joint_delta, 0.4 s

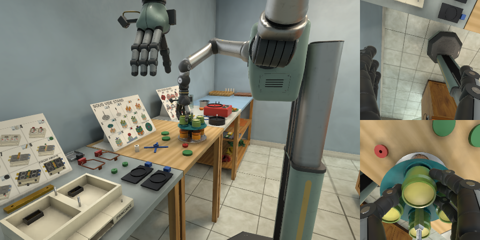R joints 108 41 -126 110 -62 5 -158, 497 -228 149, 1 2 -100, 70 -72 0, 48, tips 0 -35 145, 23 23 147, 0 31 147, -23 21 146. L joints 8 137 6 119 -76 47 -145, 367 423 461, 0 0 -100, 0 -100 0, 126, tips 0 76 145, 23 -74 147, 0 -74 147, -23 -74 147. Torso joints 860. Base. Camera 149 901 466, 30 -91 -27, -95 -31 -2

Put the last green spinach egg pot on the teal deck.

R478497495490515484493485t500514497i500492498m500492499r500493498 L500500500501500500500500 B500500500
